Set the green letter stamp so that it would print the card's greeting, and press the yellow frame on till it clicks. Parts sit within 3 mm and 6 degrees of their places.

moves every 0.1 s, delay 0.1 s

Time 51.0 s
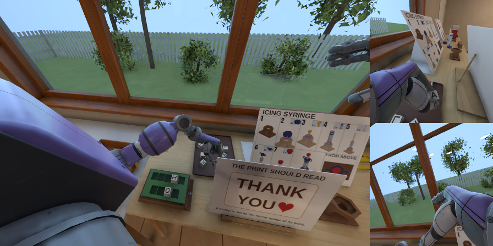C540 R566517301426552543529467590096t515488623i521606624m504606625r487607622e608559213 L532618323522579443407500464008t515470624i516437625m507456564r490458557e438593302

Lm500499499r500499499
L500499500
L497495500500498498500
L494492501501494497500
L490494502501489496500e482504484
L486497503502486495500
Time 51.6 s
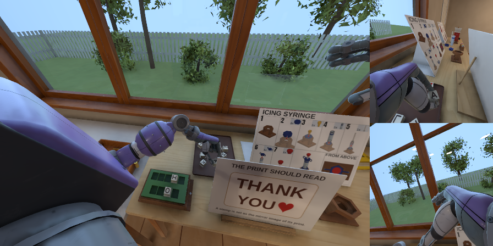C540 R566517301426552543529467590096t515488623i521606624m504606625r487607622e608559213 L531616324528579445409503459008t515470624i516437625m507455563r490457556e436593301

L483499503502484494500
L480498504503484494500
L474493507502484495500
L468488510502484495500
L463489514502484496500
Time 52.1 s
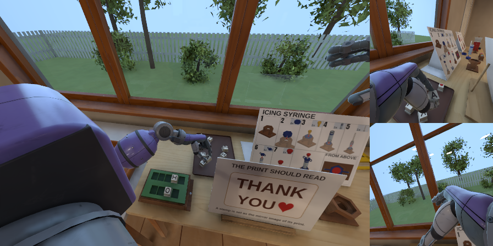C540 R566517301426552543529467590096t515488623i521606624m504606625r487607622e608559213 L521613327549577459425513435008t515470624i516437625m507455563r490457556e423594288

L460493515502484496500
L462496514501485496500
L466498511501487497500e486499470
L474500509501490499500
L483500506501494499500
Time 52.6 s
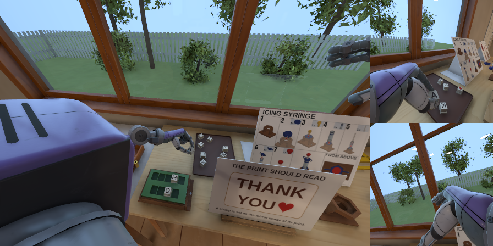C540 R566517301426552543529467590096t515488623i521606624m504606625r487607622e608559213 L503610334563574476445520419008t515470624i516437625m507455563r490457556e410591273

L492500503500497500500
L497500501500499500500
hold
hold
hold
B501497502
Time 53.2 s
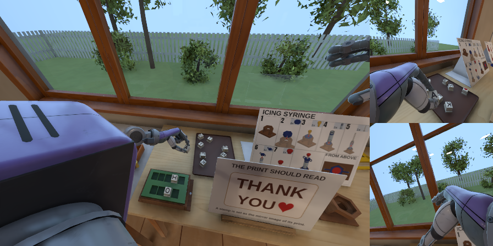C540 R566517301426552543529467590096t515488623i521606624m504606625r487607622e608559213 L500610336564574479449520417008t515470624i516437625m507455563r490457556e409591270

B502491505
B504484508
B506477511
Lt504470487 B508472514
B509468516
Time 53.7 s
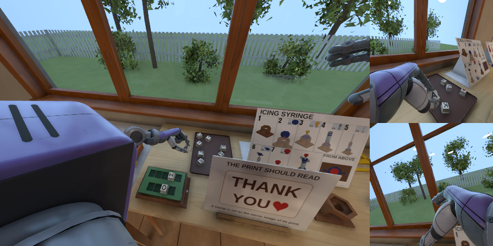C540 R566517301427553543529467590096t515488623i521606624m504606625r487607622e607559213 L500610336564574479449520417008t515470624i516437625m507455563r490457556e408591271

B510465518
B510464519
B510464519
B510466518
B509468517
